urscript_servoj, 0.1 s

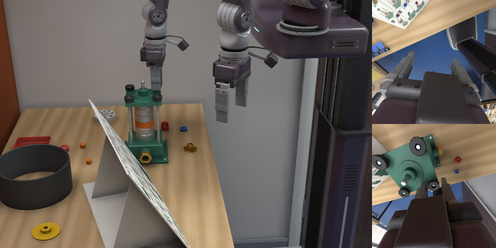R joints -16 44 31 89 0 15 25, 426 -83 220, 0 0 -100, -15 -99 0, 37. L joints 36 20 27 130 1 3 -72, 259 333 314, 0 0 -100, -57 -82 0, 94. Torso joints 931. Base. Camera 466 1516 855, -7 -90 -44, -100 8 -1
servoj([-0.2808, 0.7689, 0.5448, 1.5558, -0.0009, 0.2686, 0.4344]) # right
rq_move(154) # right
servoj([0.6279, 0.3459, 0.4726, 2.2655, 0.0225, 0.0550, -1.2537]) # left
rq_move(0) # left
set_torso([0.931])
set_base([0.000, 0.000, 0.0000])

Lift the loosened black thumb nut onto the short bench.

servoj([-0.2812, 0.7671, 0.5459, 1.5575, 0.0017, 0.2646, 0.6938]) # right
rq_move(255) # right
